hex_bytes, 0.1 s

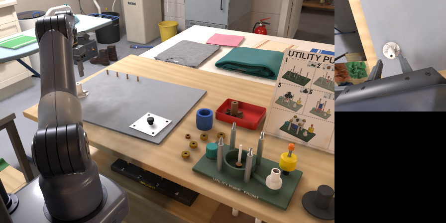R -410 540 1203, 0 100 0, 93 0 -37, 46. Base. Camera 651, -2 53 85, 100 4 0

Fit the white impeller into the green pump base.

7FD7FE81F7F37FF7F5946800800800
